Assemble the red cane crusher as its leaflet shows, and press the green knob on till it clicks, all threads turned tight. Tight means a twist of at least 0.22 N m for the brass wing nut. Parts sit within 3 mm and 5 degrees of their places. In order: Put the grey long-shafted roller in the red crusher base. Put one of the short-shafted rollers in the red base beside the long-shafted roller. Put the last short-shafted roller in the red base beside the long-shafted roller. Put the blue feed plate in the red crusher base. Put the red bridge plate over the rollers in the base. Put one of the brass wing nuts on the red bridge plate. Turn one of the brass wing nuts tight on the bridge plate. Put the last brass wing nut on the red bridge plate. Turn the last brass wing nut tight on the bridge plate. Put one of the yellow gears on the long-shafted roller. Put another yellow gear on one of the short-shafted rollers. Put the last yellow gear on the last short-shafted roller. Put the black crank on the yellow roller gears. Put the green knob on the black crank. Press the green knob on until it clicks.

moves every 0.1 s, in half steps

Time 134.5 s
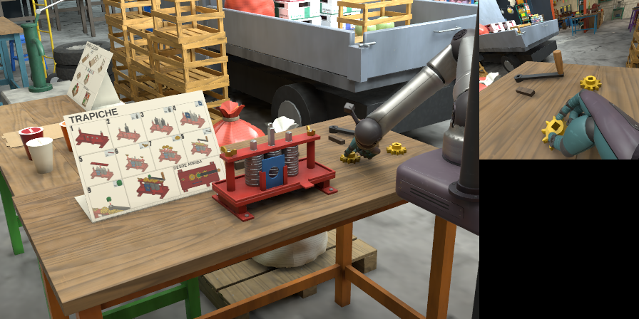C522 R585669675456571555578500562012t516527624i515565625m506544571r490540563l479539557e655580634

Rt504538483m500500497r500500497
Ri507463481m500500497l500500498
Rm500500497r500500497l500500498
hold
Rm500500497r500501497l500501498
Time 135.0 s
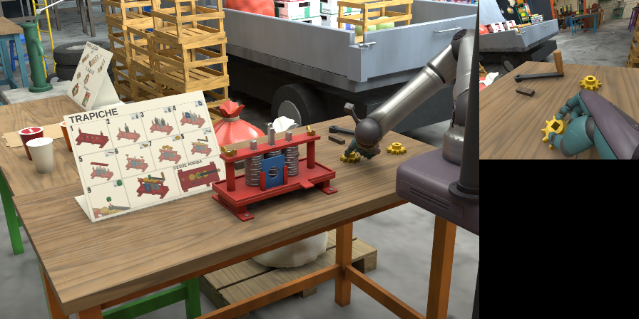C522 R585669675455571555578501562011t516528624i516565625m506544566r490540559l479540553e655580634

hold
R500488497m500500497l500501498
R500468497500496500500
R500446497501488499500m500501498r500501499l500501499e526456481
R499426496501476499500e540436467
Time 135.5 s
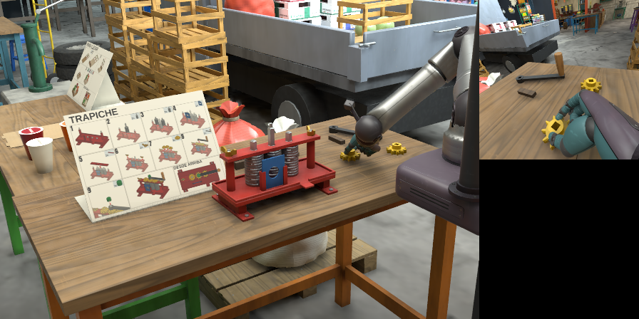C522 R584666675455571554577500564011t515528624i516565625m506544563r490541557l478541551e656577633

R493414490500466500500e550422454
R485404484500458500500r499502499e553412443
R475402477500454500500
R468406470500452500500
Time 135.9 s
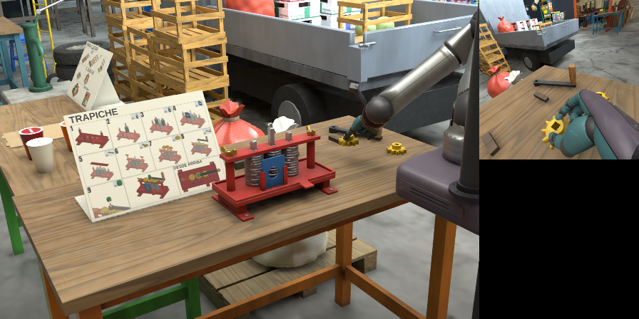C522 R582652673445571544562500578012t515528624i516565625m506545563r490543556l478541551e664563625

R461410465500452500500
R455416460500452500500
R450420457501452501500
R446426452501452501500
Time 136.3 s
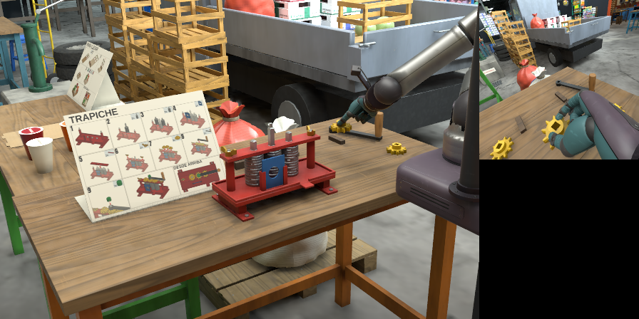C522 R575638667435571527539500592012t515528624i516565625m506545563r490543556l478541551e668550614

R441430451501452501500e508448451
R439434448500452500500t506538482e499452453
R437438447500450500500e492454457
R436442445500452500500
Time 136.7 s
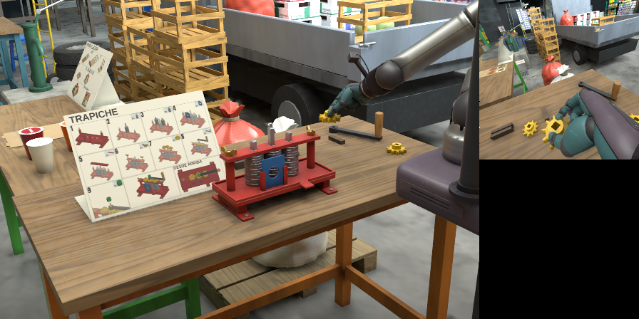C522 R564627658430571509513500599012t516528624i516565625m506545563r490543556l478541551e668542607

R432444444500452500500
R430448442500452500500
R429452441501452501500
R429456441501452501500
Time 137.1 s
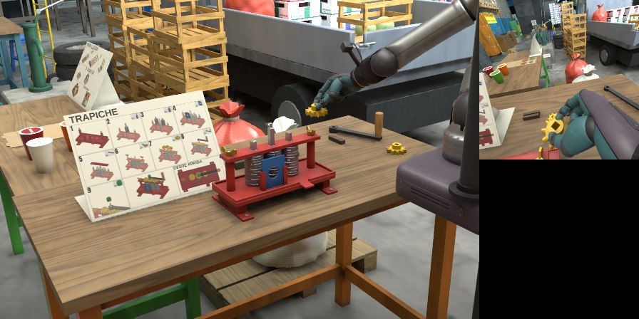C522 R553619648430571490486500599012t516528624i516565625m506545563r490543556l478541551e663534601

R427458439501452501500
R425462439499452501500
R423466438500452500500
R423468438500452500500
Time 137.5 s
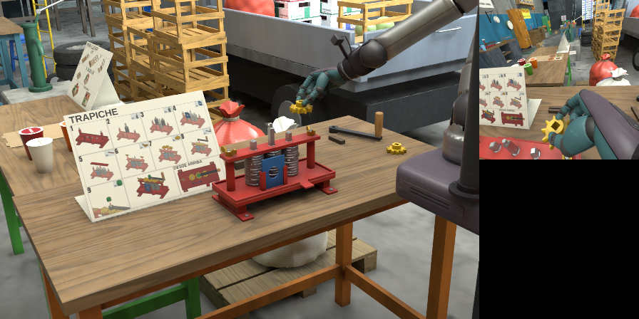C522 R541613638435571472460500592011t516528624i516565625m506545562r490543556l478541551e655530599

R423474438500452500500
R422478436500452500500
R422488436499454501500
R426498438500454500500
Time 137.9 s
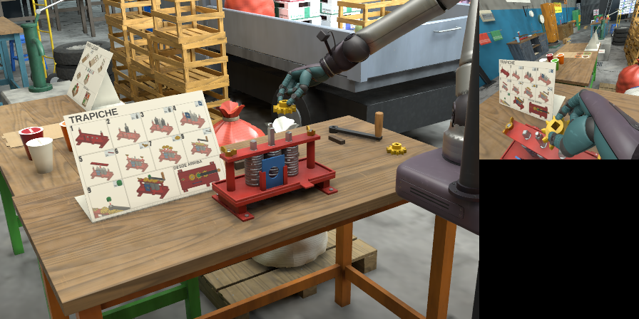C522 R528610627445571455437500577011t516528624i516565625m506545563r490543556l478541551e645529601

R437512447500460500500
R454522461500468500500
R472524477500478500500
hold
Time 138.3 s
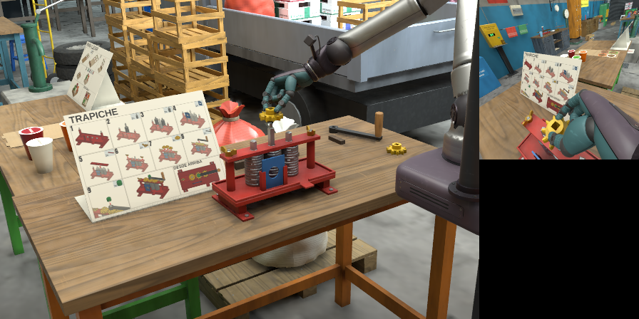C522 R519612620455571446423500564011t516528624i516565625m506545563r490543556l478541551e637533608

hold
R503500497
hold
hold
hold
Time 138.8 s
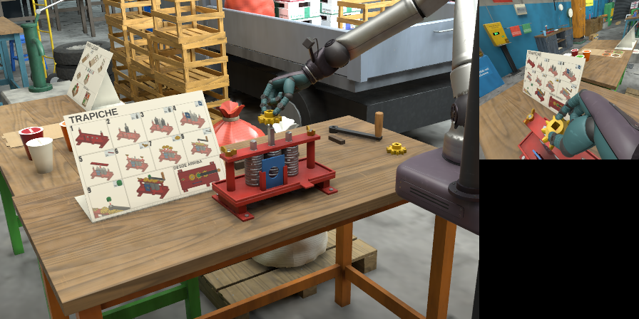C522 R518614619457571444421500562011t516528624i516565625m506545563r490543556l478541551e636534609

R506500500500496500500
R506504500500492500500
R506508500
R504510501
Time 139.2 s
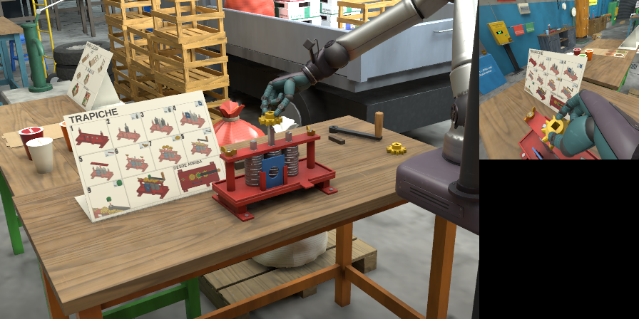C522 R519615619459571443419501559011t516528624i516565625m506545562r490543556l478541551e636535610

R503510500
R503512500
R503512497
R503512497
